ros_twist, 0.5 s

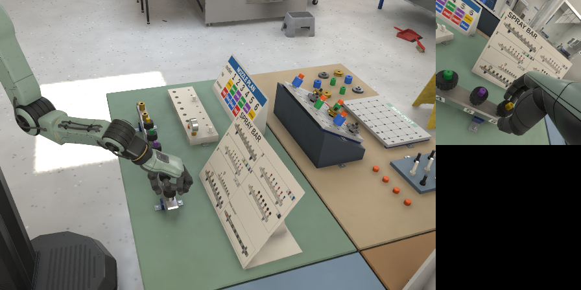R 536 -300 116, 0 0 -100, 100 -6 0, 46, tips 19 23 149, 31 88 150, 8 89 150, -13 48 80. Base. Camera 455 -1191 977, 20 77 -61, 97 -23 3

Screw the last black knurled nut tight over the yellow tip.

twist: {linear: {x: 0.000, y: 0.001, z: -0.001}, angular: {x: 0.01, y: 0.00, z: 1.09}}
gripper: {position: 0.043}
thumb: {thumb_x: 0.000, thumb_y: 0.005, thumb_z: 0.000}
index: {index_x: 0.000, index_y: -0.007, index_z: 0.000}
middle: {middle_x: 0.000, middle_y: -0.006, middle_z: 0.000}
ring: {ring_x: 0.000, ring_y: 0.000, ring_z: 0.000}
cmd_vel: {linear: {x: 0.000, y: 0.000}, angular: {z: 0.000}}
